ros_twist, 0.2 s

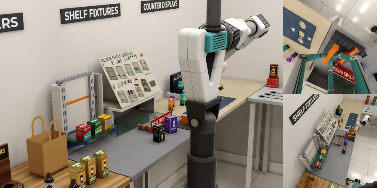R 418 -700 101, 45 2 -89, -6 100 -1, 11, tips 0 -17 199, 6 7 197, -5 7 197. Base. Camera -739 1393 837, 57 -77 -27, -80 -59 -1

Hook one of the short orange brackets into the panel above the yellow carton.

twist: {linear: {x: 0.040, y: 0.158, z: 0.141}, angular: {x: -0.02, y: -0.01, z: 0.00}}
gripper: {position: 0.000}
thumb: {thumb_x: 0.000, thumb_y: 0.000, thumb_z: 0.000}
index: {index_x: 0.000, index_y: 0.000, index_z: 0.000}
middle: {middle_x: 0.000, middle_y: 0.000, middle_z: 0.000}
cmd_vel: {linear: {x: 0.000, y: 0.000}, angular: {z: 0.00}}
